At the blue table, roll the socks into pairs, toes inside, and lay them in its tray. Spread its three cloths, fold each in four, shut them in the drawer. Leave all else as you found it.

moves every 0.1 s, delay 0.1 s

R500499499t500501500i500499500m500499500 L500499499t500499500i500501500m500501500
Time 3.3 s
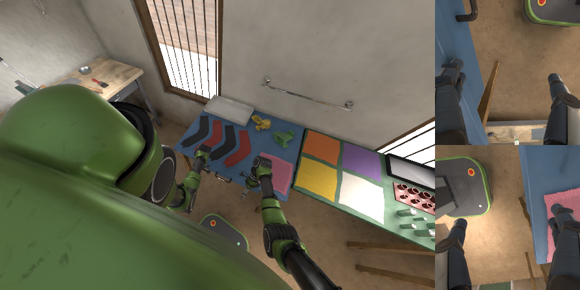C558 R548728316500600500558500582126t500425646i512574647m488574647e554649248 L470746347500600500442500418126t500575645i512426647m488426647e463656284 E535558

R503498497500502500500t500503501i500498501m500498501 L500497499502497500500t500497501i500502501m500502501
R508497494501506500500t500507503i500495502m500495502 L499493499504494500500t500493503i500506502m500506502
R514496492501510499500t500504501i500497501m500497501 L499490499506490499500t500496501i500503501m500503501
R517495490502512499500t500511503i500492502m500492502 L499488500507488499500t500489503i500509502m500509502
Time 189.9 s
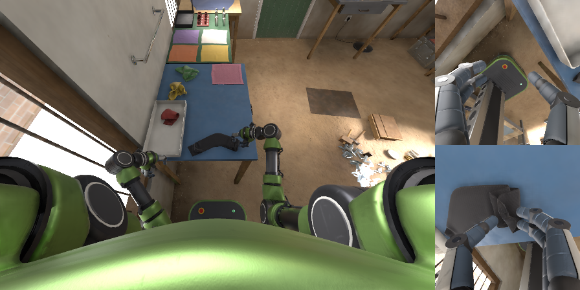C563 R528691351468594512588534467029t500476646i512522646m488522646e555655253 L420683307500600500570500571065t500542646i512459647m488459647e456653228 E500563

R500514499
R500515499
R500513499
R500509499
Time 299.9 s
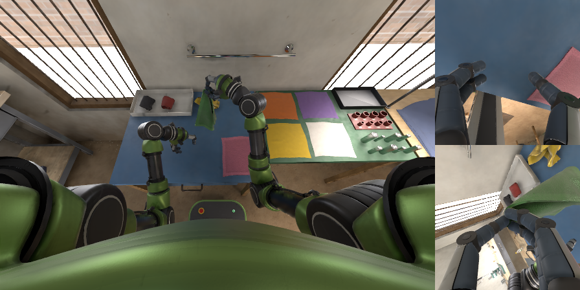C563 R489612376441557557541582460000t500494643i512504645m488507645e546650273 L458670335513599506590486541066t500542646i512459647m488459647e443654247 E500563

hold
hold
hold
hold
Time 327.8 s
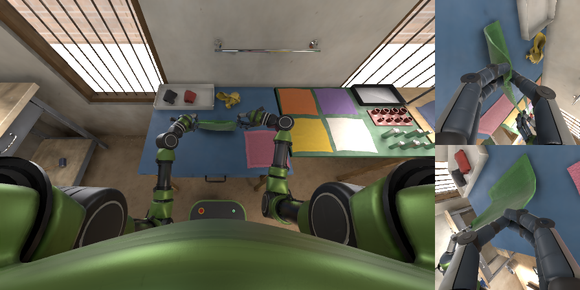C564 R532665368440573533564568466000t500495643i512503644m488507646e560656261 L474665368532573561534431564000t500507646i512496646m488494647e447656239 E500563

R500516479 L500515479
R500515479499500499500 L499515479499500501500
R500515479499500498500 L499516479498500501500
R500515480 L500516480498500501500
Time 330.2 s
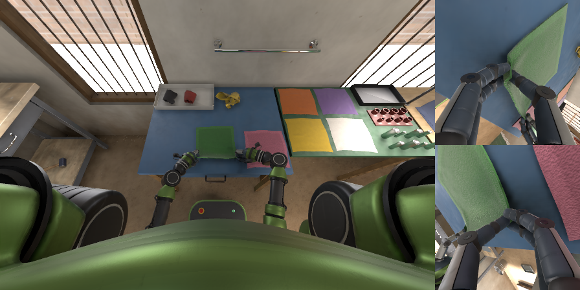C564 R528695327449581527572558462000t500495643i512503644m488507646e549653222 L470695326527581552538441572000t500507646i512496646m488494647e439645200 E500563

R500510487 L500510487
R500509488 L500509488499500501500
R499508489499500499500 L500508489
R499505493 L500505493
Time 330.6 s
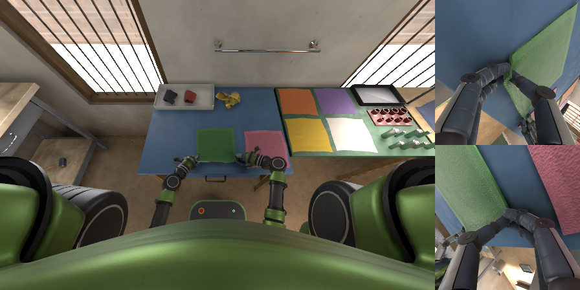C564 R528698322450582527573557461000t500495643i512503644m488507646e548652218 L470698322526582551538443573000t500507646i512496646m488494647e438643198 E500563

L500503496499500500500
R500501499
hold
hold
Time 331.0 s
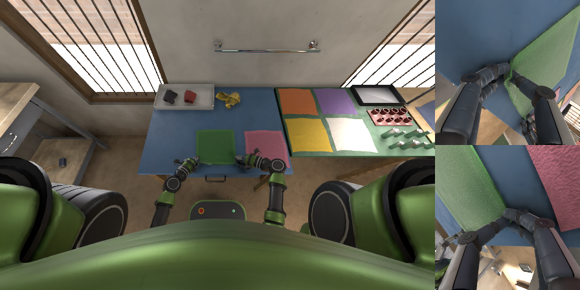C563 R528700321451583526573556461000t500495643i512503644m488507646e547651217 L470700320526583550539444573000t500507646i512496646m488493647e438643197 E500563

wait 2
L500500500
R500500500
L501500501
hold
L500500500
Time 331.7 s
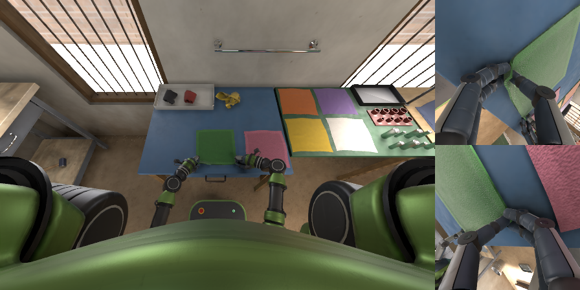C564 R528700321451583526573556461000t500495643i512503644m488507646e547651217 L470700320526583550539444573000t500507646i512496646m488493647e438643197 E500563

hold
hold
hold
R499499500t500506497i500497498m500493497 L501499501t500486493i500508496m500511495
R498498501t500500499i500502500m500498499 L501498502t500493496i500503498m500505497
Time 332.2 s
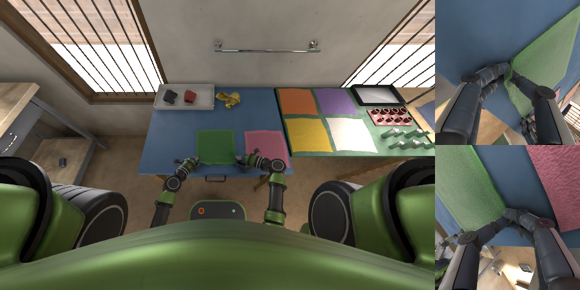C564 R528700321451583526573556461000t500495643i512503644m488507646e547651217 L470700320526583550539444573000t500507646i512496646m488494647e438643197 E500563

R497497501t500493502i500509502m500504501 L502497503t500504499i500493500m500496499
R497497501t500491503i500510502m500506501 L502497503t500504500i500495501m500497500
R498497501t500487503i500511502m500510501 L502497503t500512500i500488501m500490500
R498498501t500493501m500506500 L502497502t500506500i500494500m500494500
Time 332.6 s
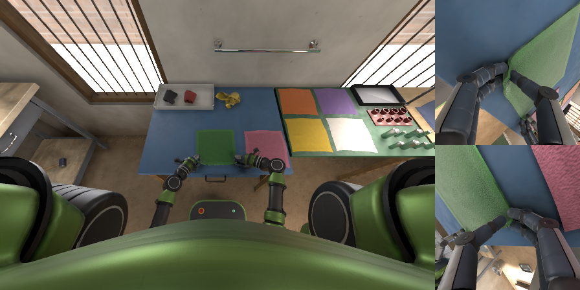C564 R527699321451583526573556461005t500488645i512509646m488511646e548651217 L471699321526583549539444573002t500510645i512491646m488491646e437643198 E500563

R497498501t500493500i500511501m500507500 L501497502t500509500i500491500m500491500
R497498501i500511501 L502497502
R498499501i500511501 L501498502t500504500m500496500
Rt500499500i500510501
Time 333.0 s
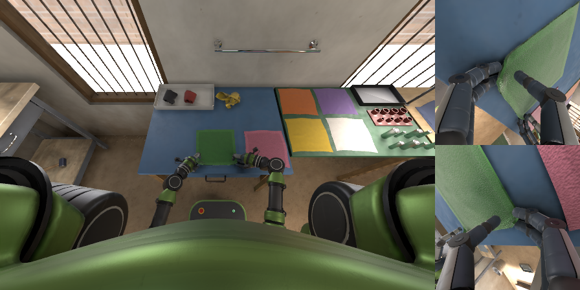C564 R526698322451583526573556461021t500480645i512517646m488519647e548651217 L471698322526583549539444573021t500520645i512482647m488482647e437644198 E500563

hold
Ri500508502
hold
R501501499 L500500499
R506500497i500508503 L498500495
R511500494 L495499490
R513499492 L493498487
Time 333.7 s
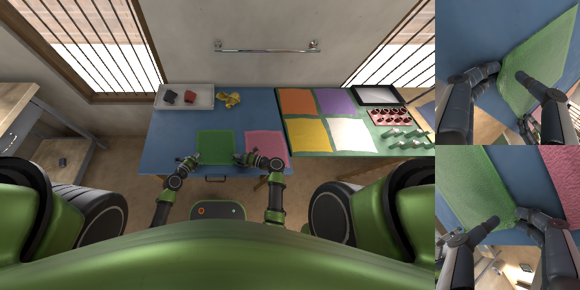C564 R526698322451583526573556461023t500480645i512519645m488519647e548651217 L471698322526583550539444573023t500520645i512481647m488481646e437643198 E500563

R510499494i500507503 L493497486
R506500496500500500500 L495498490
hold
Ri500505502
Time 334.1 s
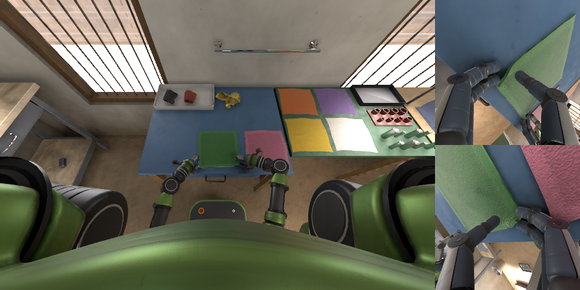C563 R530697320451583526573556461024t500480645i512521647m488519647e546651216 L469697318526583550539444573023t500520645i512481647m488481646e439641194 E500563

R500501500
hold
Ri500505501 L500499500
L500497500499501500500
L500494501498501501500
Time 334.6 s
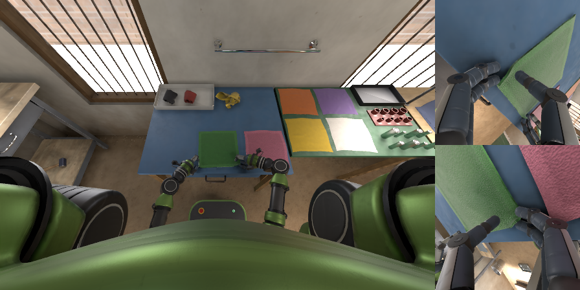C563 R530697320451583526573556461023t500480645i512520647m488519647e546651216 L468697317526583549539444573023t500520645i512481647m488481646e439641194 E500563

Ri500504501 L501492501497502502500
L501491501497502502500
L501492502497502502500
L501493502496502502500
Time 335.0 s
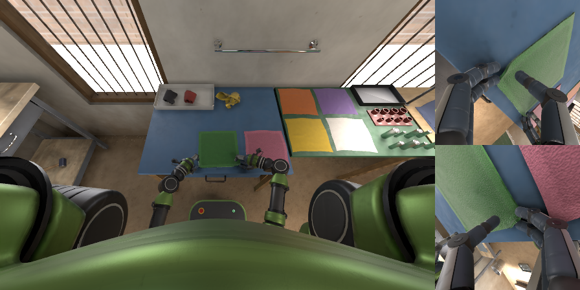C563 R530697320451583526573556461023t500480645i512520647m488519647e546651216 L469695318526585546541447574023t500520645i512481647m488481646e439641194 E500563

L502496503496502502500
Ri500503501 L504498504496502502500
L508500505496501502500
L511501506495501503500
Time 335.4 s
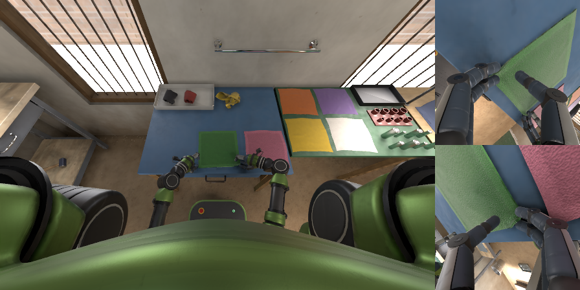C563 R530697320451583526573556461023t500480645i512520647m488519647e546651216 L470693319525587542544452575023t500520645i512481647m488481646e439643197 E500563

Ri500503500 L513501507495501503500
L514501507495501503500
L514502507496501503500
Ri500502501 L513502506496501503500
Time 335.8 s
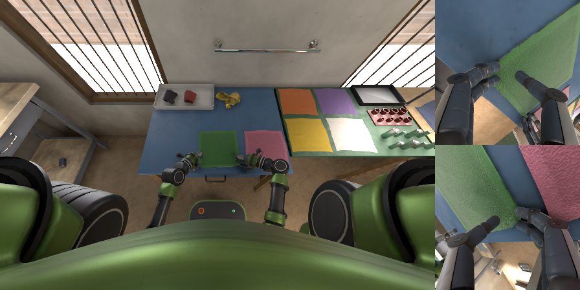C564 R530698320451583526573556461023t500480645i512520646m488519647e546651216 L474694321522591536547458578023t500520645i512481647m488481646e435645202 E500563

L509503505497501502500
L506503503497501501500
L504505502
L503507501
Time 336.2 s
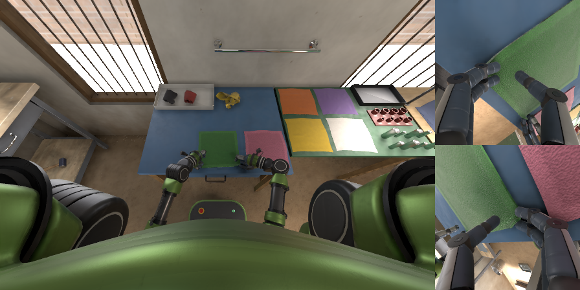C564 R530698320451583526573556461023t500480645i512520647m488519647e546651216 L477695322520593532549462579023t500520645i512481647m488481646e433648207 E500563

L502509501
L501509501
L500506500
Ri500502501
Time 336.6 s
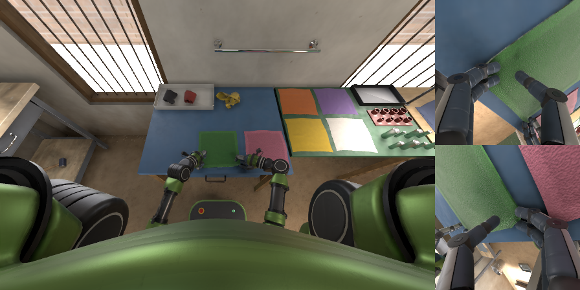C564 R530698320451583526573556461023t500480645i512520647m488519647e546651216 L478698323520593532549462579023t500520645i512481646m488481646e434648209 E500563

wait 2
R501500500500499500500
R501500500500497500500 Lm500499501
R502500500500496500500
R503500500500495499500i500502500 Li500498501
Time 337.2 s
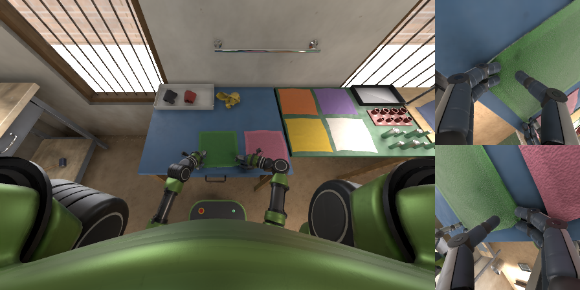C563 R530698320451583526574556462023t500480645i512519647m488519647e546651217 L478698323520593532549462579022t500520645i512482646m488482646e434648209 E500563

R504500500500495499500 L500501500
R504500500499495499500 Lm500498501
R504499500499495499500 Li500497501
R504499500499494499500i500500501
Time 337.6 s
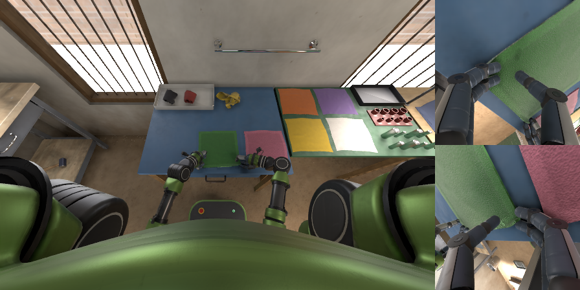C563 R531698320450583523576555466023t500480645i512520647m488519647e546652220 L478698323520593532549462579022t500520645i512482646m488482647e434648209 E500563

R505498501500494499500i500499500
R505498501500494500500
R505498501500493500500
R505498501499493499500
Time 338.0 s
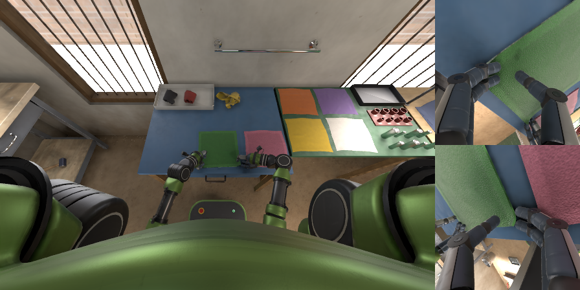C564 R533697320449584519579554472023t500480645i512520647m488519647e547653223 L478698323520593532549462579022t500520645i512481646m488481647e434648209 E500563

R505498501499493499500 Lm500498500
R505497501499494499500
R505496501500495499500 Li500497501
R504495501500495499500t500499500m500501500 Li500497502m500498501
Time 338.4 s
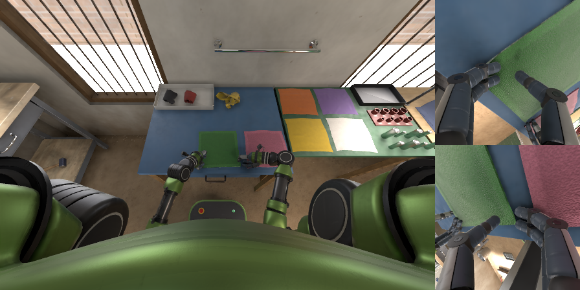C564 R535697320448585514582553478023t500480645i512520647m488519647e548654228 L478698323520593532549462579022t500520645i512481646m488481646e433648209 E500563

R504493502500496498500
R504490503499496498500i500501500 Li500497502m500498501
R504489503499497498500t500499500m500501500
R504488503499497499500
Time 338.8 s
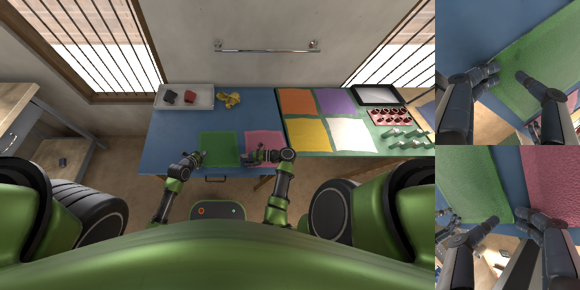C564 R536694321449586511584552482024t500479645i512520647m488520647e549654231 L478698323520593532549462579022t500520645i512481647m488481647e433648209 E500563

R504489503500497499500 Li500496501
R504490503
R502493502
hold
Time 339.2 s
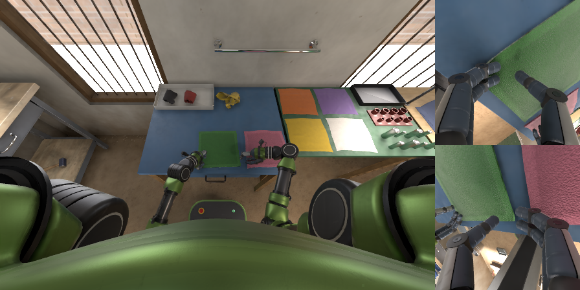C564 R538691322450586509585550485026t500478645i512521647m488521647e550655233 L478698323520593532549462579023t500520645i512481647m488481647e433648209 E500563

hold
Li500496500
hold
R500499500 L500501499
R501497505500502500500 L499494500
R503495511500505501500 L499487500
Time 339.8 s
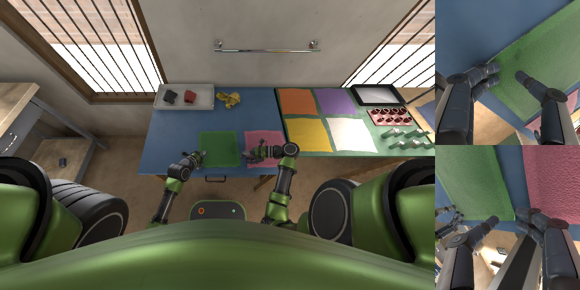C564 R538690322450586509585550485026t500478645i512521647m488521647e550655234 L478698323520593532549462579023t500520645i512481646m488481647e433648209 E500563

R504492516501507502500 L499480501i500498501
R505491519501509502500t500499500i500501500m500501500 L500477501t500502500i500499500m500498499
R505490522502510502500 L499477502501502500500i500501499m500499499
R505489523502511503500 L496477504502503499500t500504500i500499499m500497499
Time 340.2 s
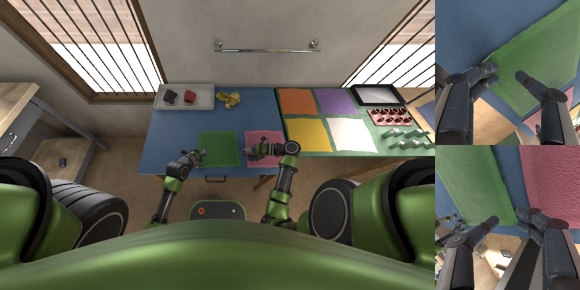C564 R543689331450585513583552479026t500478646i512521647m488521647e554656240 L481694327520593532549463579026t500521645i512477647m488479647e437650213 E500563

R505488524502511503500 L492478507503504498500i500498500
R506488525501512503500 L488478509503504498500t500505500i500496500m500496500
R506488526501512503500 L484479512503504498500
R505488526502512503500 L481480514503504498500t500504500i500496500m500496500
